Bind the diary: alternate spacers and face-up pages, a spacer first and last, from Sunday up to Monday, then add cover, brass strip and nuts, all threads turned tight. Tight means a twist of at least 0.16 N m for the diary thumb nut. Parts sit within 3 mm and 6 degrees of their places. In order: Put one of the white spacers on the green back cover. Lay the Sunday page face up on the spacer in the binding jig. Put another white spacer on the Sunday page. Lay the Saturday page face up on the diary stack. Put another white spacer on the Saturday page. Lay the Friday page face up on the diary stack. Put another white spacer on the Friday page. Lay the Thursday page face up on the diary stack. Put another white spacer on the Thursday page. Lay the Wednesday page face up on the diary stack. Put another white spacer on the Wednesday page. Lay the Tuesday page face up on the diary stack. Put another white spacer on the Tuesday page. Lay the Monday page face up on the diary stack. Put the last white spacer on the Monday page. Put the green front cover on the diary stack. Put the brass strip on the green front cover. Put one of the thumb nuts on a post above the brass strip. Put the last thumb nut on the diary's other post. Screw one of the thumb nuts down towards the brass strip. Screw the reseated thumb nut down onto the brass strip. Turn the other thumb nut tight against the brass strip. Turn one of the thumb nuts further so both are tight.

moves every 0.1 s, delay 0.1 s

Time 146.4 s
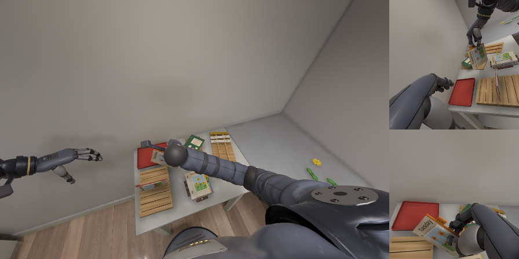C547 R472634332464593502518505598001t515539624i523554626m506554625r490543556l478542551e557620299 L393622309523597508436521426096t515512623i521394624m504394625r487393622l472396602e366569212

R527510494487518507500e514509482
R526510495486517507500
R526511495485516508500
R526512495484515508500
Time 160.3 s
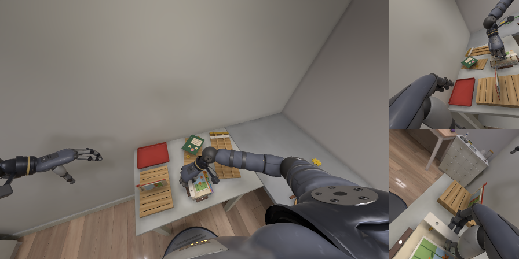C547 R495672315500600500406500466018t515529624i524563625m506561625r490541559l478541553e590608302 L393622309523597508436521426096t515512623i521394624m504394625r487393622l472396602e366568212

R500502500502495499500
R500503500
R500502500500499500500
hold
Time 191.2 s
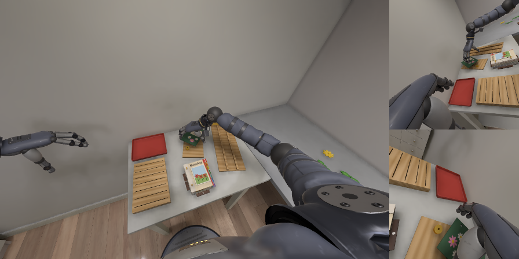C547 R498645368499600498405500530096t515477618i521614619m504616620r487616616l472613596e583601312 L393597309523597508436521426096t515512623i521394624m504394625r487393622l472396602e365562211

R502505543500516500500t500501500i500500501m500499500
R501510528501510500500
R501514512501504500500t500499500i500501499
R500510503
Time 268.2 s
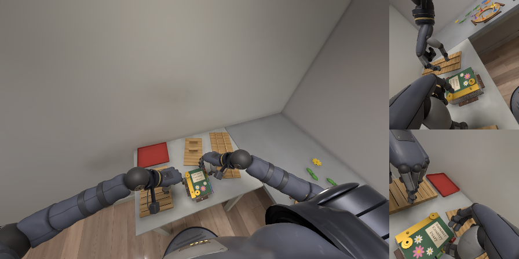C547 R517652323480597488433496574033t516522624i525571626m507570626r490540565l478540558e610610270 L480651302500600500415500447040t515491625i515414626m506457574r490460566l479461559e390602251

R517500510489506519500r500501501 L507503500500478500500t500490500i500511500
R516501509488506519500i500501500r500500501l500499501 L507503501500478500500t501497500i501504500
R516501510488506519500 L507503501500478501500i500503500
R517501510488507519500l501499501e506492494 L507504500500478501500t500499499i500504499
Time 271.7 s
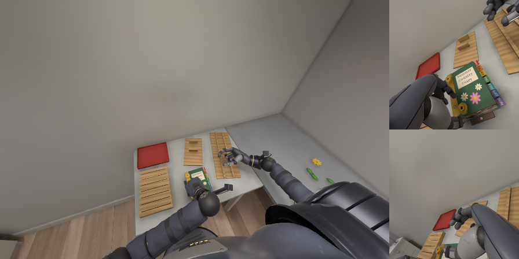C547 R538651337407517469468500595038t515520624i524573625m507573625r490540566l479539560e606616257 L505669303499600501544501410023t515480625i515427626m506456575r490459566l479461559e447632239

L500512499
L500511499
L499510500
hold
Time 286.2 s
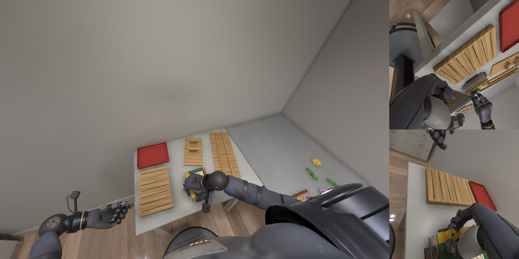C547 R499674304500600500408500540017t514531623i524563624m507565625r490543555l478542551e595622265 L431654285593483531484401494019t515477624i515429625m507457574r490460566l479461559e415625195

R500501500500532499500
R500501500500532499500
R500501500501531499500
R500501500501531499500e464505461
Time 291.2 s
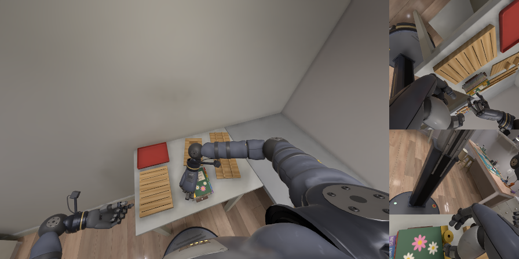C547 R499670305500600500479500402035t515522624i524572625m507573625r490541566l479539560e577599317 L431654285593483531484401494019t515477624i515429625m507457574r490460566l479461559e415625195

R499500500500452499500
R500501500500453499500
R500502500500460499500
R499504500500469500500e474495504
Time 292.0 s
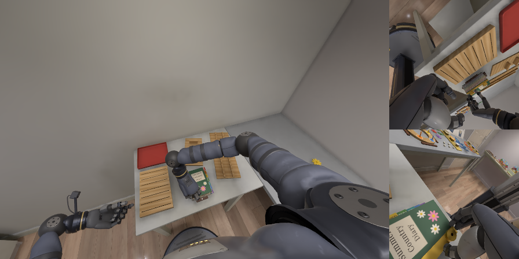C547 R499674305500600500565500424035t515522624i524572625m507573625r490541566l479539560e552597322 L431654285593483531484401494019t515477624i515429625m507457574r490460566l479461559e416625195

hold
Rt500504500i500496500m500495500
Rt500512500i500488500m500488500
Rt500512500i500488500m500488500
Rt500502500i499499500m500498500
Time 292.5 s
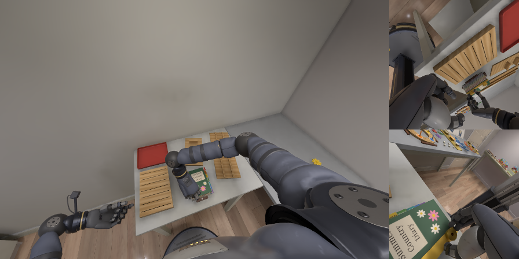C547 R499674305500600500565500424026t515526624i524567626m507567626r490541566l479539560e551598322 L431654285593483531484402494019t515477624i515429625m507457574r490460566l479461559e416625195

Rt501507497i499498498m499497497r500500499l500500499
Rt502516494i498494497m499493496r500500497l500500497
R500500500500501500500t502520493i499490497m499491496l501500497
R500500499500506500500r500500497
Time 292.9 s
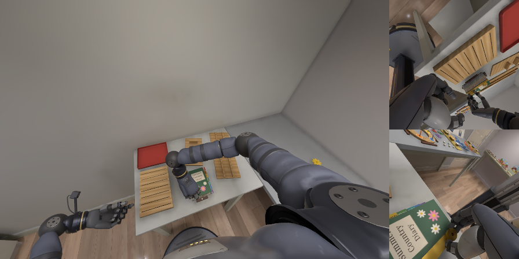C547 R499674305500600500565500424019t515530624i524564625m506564625r490541565l479539558e551598322 L431654285593483531484401494019t515477624i515429625m507457574r490460566l479461559e415625195

R501499499500514500500m500490496r500500497l501501498
R501499499500523500500l500500498
R500500499500531500500t501513497i499494499m500494498r500500497l500500498
R500500500500535500500l500500498
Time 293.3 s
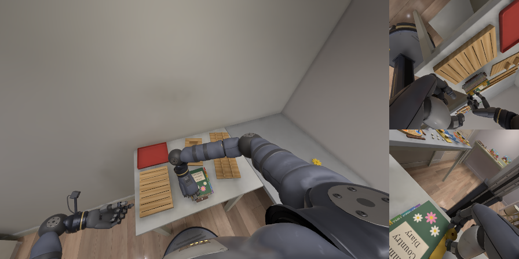C547 R499674305500600500549500413017t515531624i524563625m506564625r491541561l479540555e556599321 L431654285593483531484402494019t515477624i515429625m507457574r490460566l479461559e416625195

R501499500501537500500t501514496i498494498m500493498r499500497l500501498
R501500499501537500500t501513496l500501498e533502493
R500500499500537501500r500501498
R500500500500537501500i499495498l500501499
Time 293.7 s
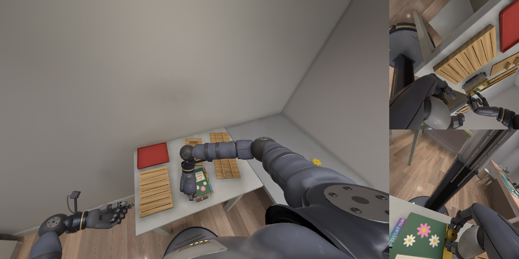C547 R499674305501600500497500400018t514530624i523562625m507564625r490540558l479540553e568601318 L431654285593483531484401494019t515477624i515429625m507457574r490460566l479461559e415625195

R501500500500537500500
R501500499500537500500m499493497r499501499l500501499
R500500499500537500500t502514496
R500500499500537500500t503516495i499493499m499492497r500501499e530497486
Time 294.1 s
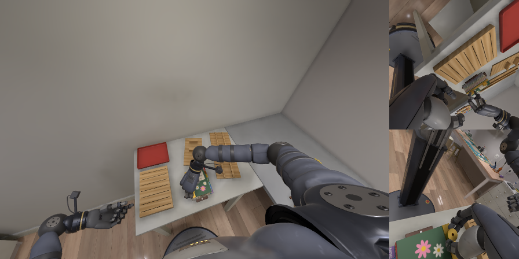C547 R499674305501600500445500417018t514530624i523563625m507564625r490541557l478541551e582602313 L431654285593483531484402494019t515477624i515429625m507457574r490460566l479461559e415625195

R500500499501538500500t503519494i499492498m500491496r500501499
R500500499501538500500t502513496i499495498m500493497
R500500500500537501500t502515495i499494498m500492497
R501499499500537501500t502517495i499493498
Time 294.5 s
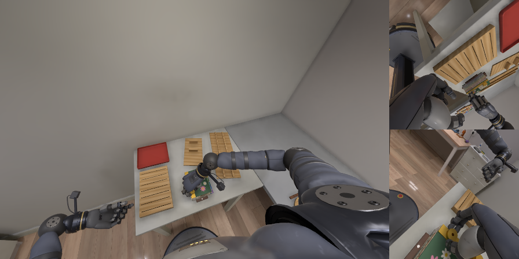C547 R499674304501600500409501459018t515530624i524563625m506564625r490543556l478542551e594601306 L431654285593483531484401494019t515477624i515429625m507457574r490460566l479461559e415625195

R500500499500538500500t502515495i499494498r500501500
R499500499500538500500t502514496m500492497
R499500499500537500500t502516495i499493498
R499500499501538499500t502518494i499492498m499491496
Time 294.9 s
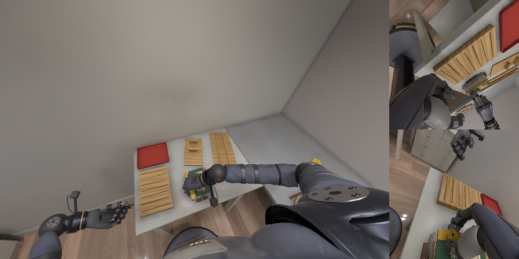C547 R499674304500600500401500512018t514530624i524563625m506564625r490543556l478542551e600607293 L431654285593483531484401494019t515477624i515429625m507457574r490460566l479461559e415625195

R499500499501538499500t503519494m499490496
R500500500500538500500
R500499500500538500500
R500500500500538499500
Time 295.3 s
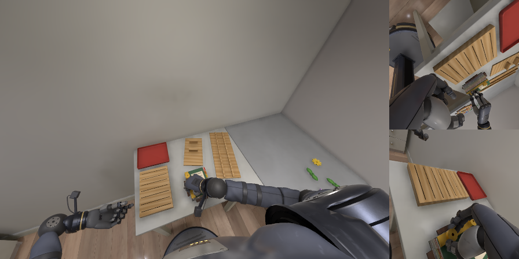C547 R499674304500600500422500562017t514531624i524562625m506564625r490543556l478542551e597619274 L431654285593483531484401494019t515477624i515429625m507457574r490460566l479461559e415625195

R499500500500538499500
R499500500500538499500
R499500500500538499500
R499500499500538499500e455513468
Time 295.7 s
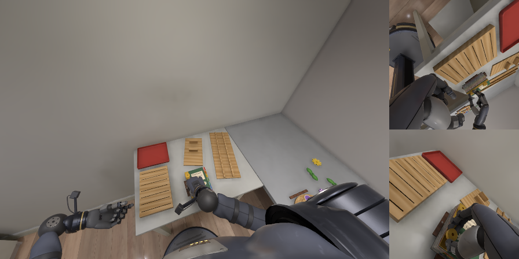C547 R499674304499600500467500594017t515531624i524563625m506564625r490543556l478542551e584629255 L431654285593483531484401494019t515477624i515429625m507457574r490460566l479461559e415625195

R499500499500538499500e458510483
R499500500500537499500e461508493
R499499500500534499500
R500499500500527499500t502516494m500491496
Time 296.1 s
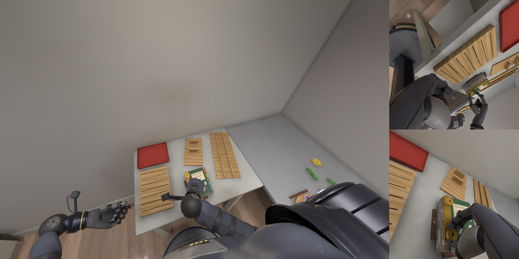C547 R499674304499600500522500598017t515531624i524563625m506564625r490543556l478542551e567633246 L431654285593483531484401494019t515477624i515429625m507457574r490460566l479461559e416625195

R500500499500518499500t501513496i499494498m500493497
R500500499500509499500t500505499i500498499m500497499
Rt500499500i500501500m500501500
Rt500498500i500502500m500502500
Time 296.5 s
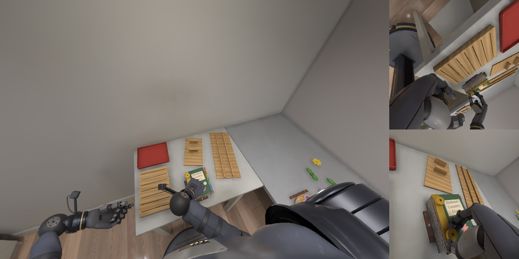C547 R499674304501600501549499587018t514530624i524563625m506565625r490543556l478542551e557634242 L431654285593483531484402494019t515477624i515429625m507457574r490460566l479461559e416625195

Rt500497500i500503500m500503500
Rt500496500i500504500m500504500
Rt501494500i500507500m500505500r500498503l500498504
Rt501495500m500504500r500499503l500499503
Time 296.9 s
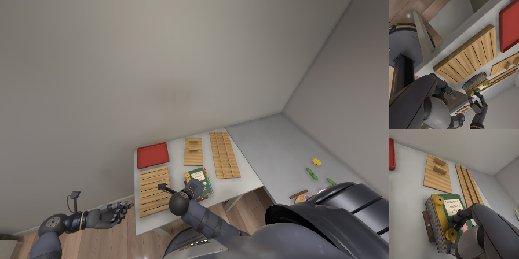C547 R499674304501600500549499587025t514527624i524567625m506568625r490543556l478542551e556634242 L431654285593483531484401494019t515477624i515429625m507457574r490460566l479461559e415625195

Ri499503500r500498506l501498506
Rr500499504l501499504
Rl500500503
Rr500500502l500500502
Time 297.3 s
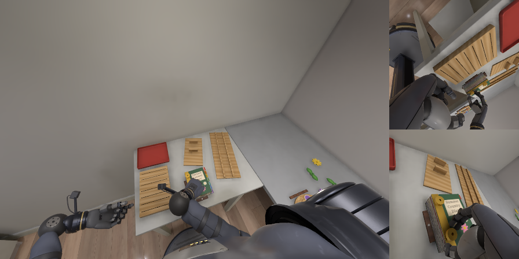C547 R499674304501600500549499587035t515522624i524572625m506572625r490541562l479539557e556634242 L431654285593483531484401494019t515477624i515429625m507457574r490460566l479461559e415625195

Rr500500502
Rr500500502
Rr500500502l501500501
R500499500500499500500
R500496500500492500500r500499501
R500492500500483500500e521499510
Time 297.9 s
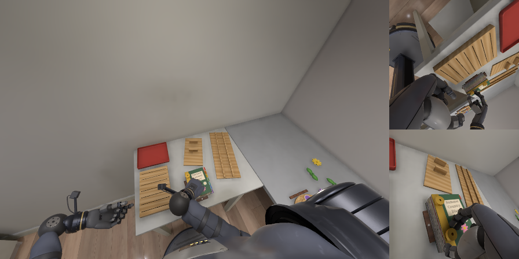C547 R499673304501600500548499588035t515522624i523572625m506572625r490541565l479539559e556634242 L431654285593483531484402494019t515477624i515429625m507457574r490460566l479461559e416625195

R501491501499472501500e535498516
R501492501499462501500e546495522
R501495501500456500500e552490529
R500498500500453500500e553484536
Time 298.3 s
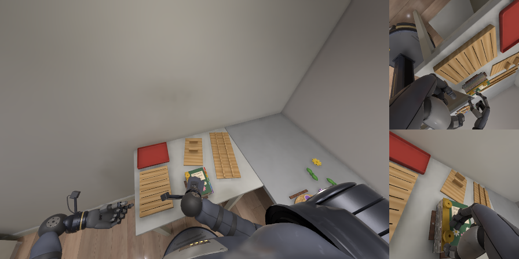C547 R499670304501600500504500600035t515522624i523572625m506572625r490540566l479539559e570633248 L431654285593483531484402494019t515477624i515429625m507457574r490460566l479461559e415625195

R500500500500453500500
R500500500499453501500
R500500500499452501500e540470553
R500500501499452501500
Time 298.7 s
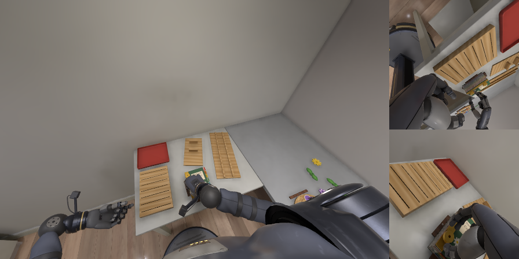C547 R498670304501600500438501579035t515522624i523572625m506572625r490540566l479539559e590625265 L431654285593483531484402494019t515477624i515429625m507457574r490460566l479461559e415625195

R500500501499453500500
R500500501499453501500
R500500501499452501500
R500500502499453501500
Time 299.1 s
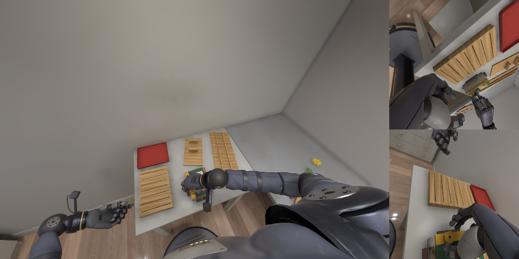C547 R498670304501600500402501520035t515522624i523572625m506572625r490540566l479539559e600611288 L431654285593483531484401494019t515477624i515429625m507457574r490460566l479461559e415625195

R500499503499453500500
R500499502499453500500
R499499501499452500500
R499500500499452500500
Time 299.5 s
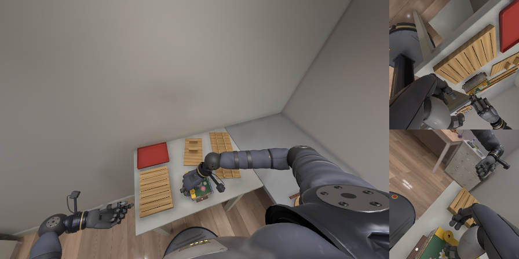C547 R499670304501600501412501453035t515522624i523572625m506572625r490540566l479539559e595599307 L431654285593483531484401494019t515477624i515429625m507457574r490460566l479461559e415625195

R499500501499452500500
R499500500499452500500
R499499500499452500500
R499499501500452500500
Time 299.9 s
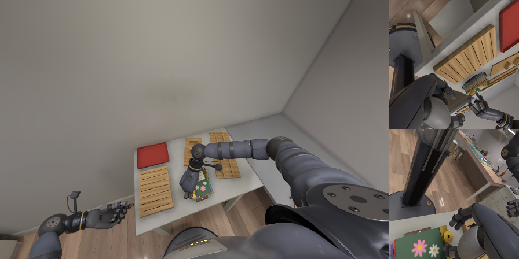C547 R499670304500600500464500407035t515522624i523572625m506572625r490540566l479539559e580598317 L431654285593483531484401494019t515477624i515429625m507457574r490460566l479461559e415625195

R499500501500452500500
R500500500500452499500
R500500500500453499500
R499501501500455500500e462492507
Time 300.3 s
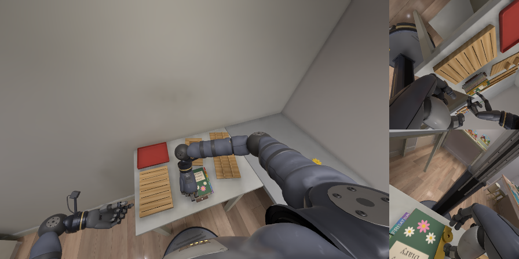C547 R499670305500600500534500406035t515522624i523572625m506572625r490540566l479539559e562597322 L431654285593483531484401494019t515477624i515429625m507457574r490460566l479461559e416625195

R499502500500462500500
R500504500501470499500
R501508500501483499500
R501510500500494500500
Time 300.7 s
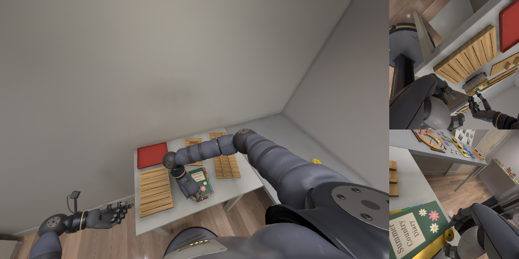C547 R499671305501600500576500435035t515522624i523572625m506572625r490540566l479539559e549595324 L431654285593483531484402494019t515477624i515429625m507457574r490460566l479461559e416625195

R501507500
hold
hold
hold
Rt500507500i500492500m500491500
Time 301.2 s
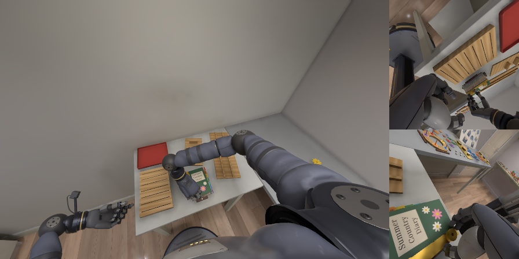C547 R499674305500600500577500436035t515522624i523572625m506572625r490540566l479539559e548596323 L431654285593483531484401494019t515477624i515429625m507457574r490460566l479461559e415625195

Rt500511500i500489500m500488500
Rt500511500i500488500m500489500
R500500500t500503500i500495500m500500499
Rt500503499i500499499m500497498
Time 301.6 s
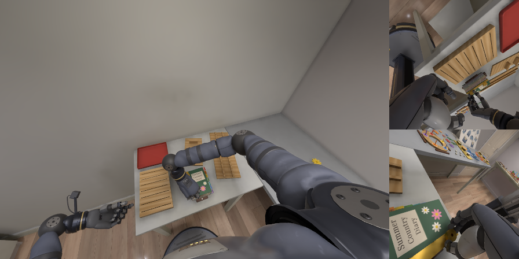C547 R499674305500600500577500436019t515529625i524563626m507564627r490540566l479539559e548596323 L431654285593483531484401494019t515477624i515429625m507457574r490460566l479461559e415625195

Rt501512496i499496498m499493497r500501498l500500498
Rt501514496i499494498m499491497r500500497
Rt501513496i499493498r500500497l501500497
R500500500500503500500t501514496i499492498m500490497r500500497
R500500500500509500500r500500497l501501498
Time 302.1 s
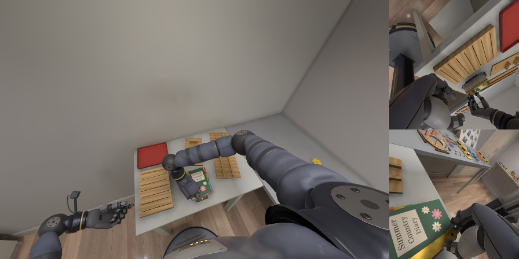C547 R499674305500600500577500436017t515530624i524563625m506563625r490540563l479539557e548596323 L431654285593483531484401494019t515477624i515429625m507457574r490460566l479461559e415625195

R500500500500518500500t501515495r500500497l500500498
R500500500500527500500i498492497m500491496r500500497l500500498
R500500500500533500500t501516495l500500498
R501500500501536500500m500490496r500501498l500501498
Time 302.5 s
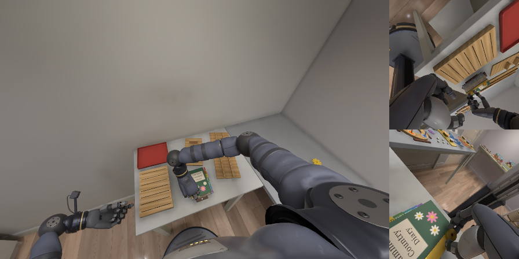C547 R499674305501600500553499415017t515530624i524562625m506563626r490540559l479539554e553597322 L431654285593483531484402494019t515477624i515429625m507457574r490460566l479461559e416625195

R501500500501537500500t502517495l500501498e531502496
R501500500500537501500t502518494i498491497r499501498
R501500500500537501500t503521493m499489495r499501499l500501499
R501500500500537500500l500501499
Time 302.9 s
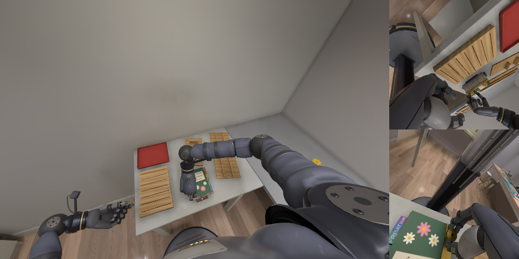C547 R499674305501600500501500400017t515530624i524562625m506563626r490541557l479541552e565599320 L431654285593483531484402494019t515477624i515429625m507457574r490460566l479461559e416625195

R501500500500537500500r500502499
R501500500500537500500t503520493i499490497
R501500499501537500500e533498487
R501500499501537501500
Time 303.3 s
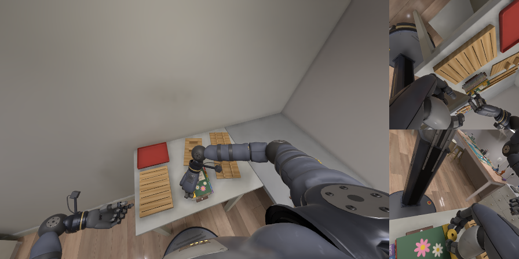C547 R499674305501600500449500414016t515531624i524562625m505562625r490543556l478542551e579601315 L431654285593483531484402494019t515477624i515429625m507457574r490460566l479461559e415625195

R501500499500537501500
R501500499500537500500
R500500499501537500500
R500500499501537500500
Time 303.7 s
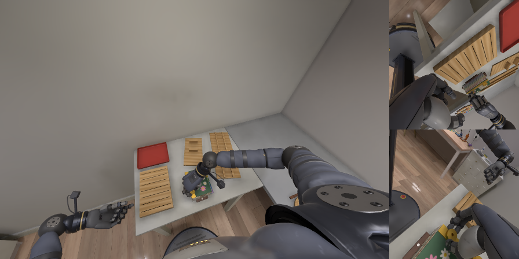C547 R499674305501600500411501454016t515531624i524562625m505562625r490543556l478542551e591600308 L431654285593483531484401494019t515477624i515429625m507457574r490460566l479461559e415625195

R500500498501537500500
R500500498500537500500
R500500498500537500500
R499500498501537500500
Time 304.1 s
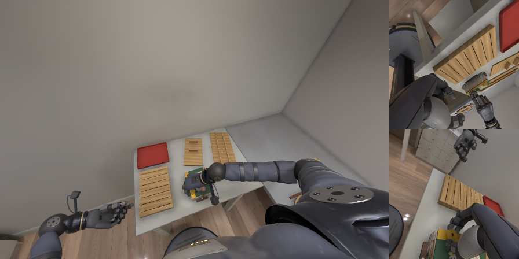C547 R499674304500600499400500507016t515531624i524562625m505562625r490543556l478542551e599605298 L431654285593483531484401494019t515477624i515429625m507457574r490460566l479461559e415625195

R499500498501537500500
R499500498501537500500
R499499499501538499500
R499499499501538499500
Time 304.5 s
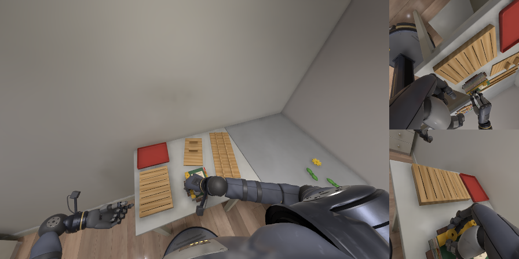C547 R499674304500600500418500558016t515531624i524562625m505562625r490543556l478542551e599616279 L431654285593483531484401494019t515477624i515429625m507457574r490460566l479461559e415625195

R499500499501538499500
R499499499500537499500e468523459
R499499499500537499500
R499500499501538499500
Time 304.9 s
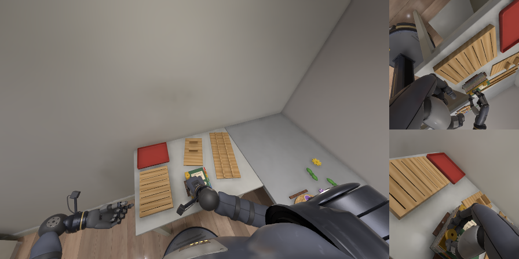C547 R499674304500600500461500592016t515531624i524562625m505562625r490543556l478542551e588626261 L431654285593483531484401494019t515477624i515429625m507457574r490460566l479461559e415625195

R499499499501538499500e457514468
R499499499500538499500i497489496
R499499499500537500500
R499499499500535500500
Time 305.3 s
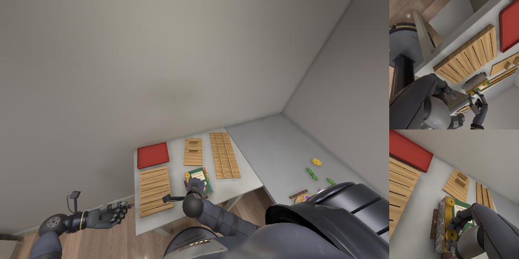C547 R499674304500600500516500599016t515531624i524562625m505562625r490543556l478542551e571632247 L431654285593483531484401494019t515477624i515429625m507457574r490460566l479461559e416625195

R499499499500530499500e461503489
R499499499500523499500
R499499499500514499500t501510497i499494498m501495498
Rt500499500i500499500m500499500
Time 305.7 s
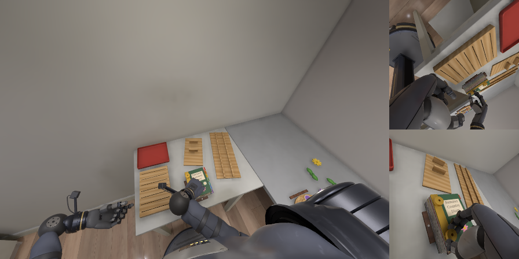C547 R499674304500600500553499585016t515531624i524562625m505562625r490543556l478542551e556634241 L431654285593483531484401494019t515477624i515429625m507457574r490460566l479461559e416625195

R499499499500501500500t500499500i500501500m500501500
Rt500498500i500503500m499502500
Rt500497500i500504500m500503500
Rt500493500i500508500m500508499r500499502l500499501
Rm501508499r500500504l501497503
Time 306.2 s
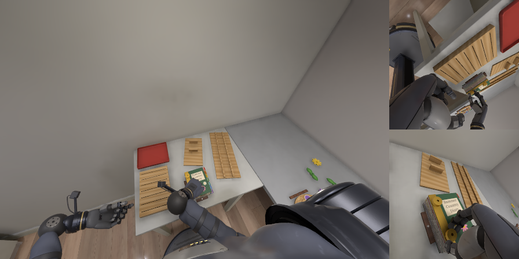C547 R498674304500600501555499583023t515528624i524566626m505566626r490543556l478542551e553633240 L431654285593483531484401494019t515477624i515429625m507457574r490460566l479461559e415625195

Rm501505500r500499503l501498505
Rm501501500r500498506l500499503
Rl500500502
Rr500499505l500500502
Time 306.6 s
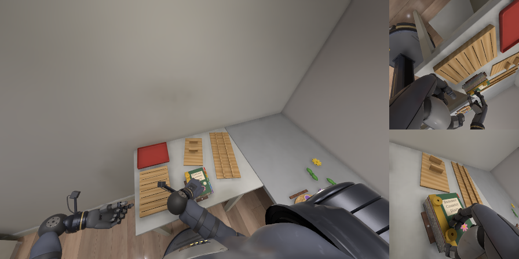C547 R498674304500600500555499583036t515522624i524572626m506573625r490541561l479539555e553633240 L431654285593483531484401494019t515477624i515429625m507457574r490460566l479461559e415625195

Rr500500502
Rr500500502l501500502
hold
Rl500500502
R500498500500496500500
